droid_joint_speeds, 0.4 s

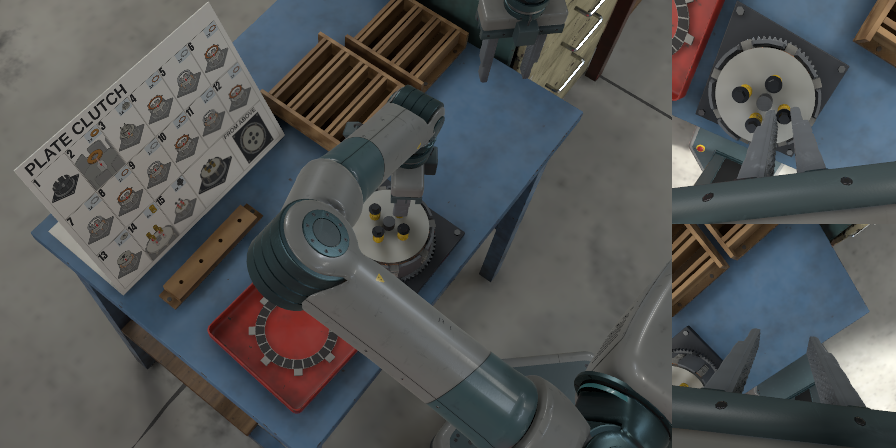R joints 125 51 -114 117 -70 84 -75, 515 -274 978, 0 0 -100, -70 -72 0, 60. L joints 117 12 -117 108 -69 64 121, 521 -5 891, 0 0 -100, 60 -80 0, 18. Torso joints 592. Camera 191 574 2140, 28 -34 -90, -77 -63 0

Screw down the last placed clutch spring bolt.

[0.00, 0.00, 0.00, 0.00, 0.00, 0.00, 0.00, 0.53, 0.01, -0.01, -0.02, -0.01, 0.02, -0.02, 0.18, 0.93, 0.000]
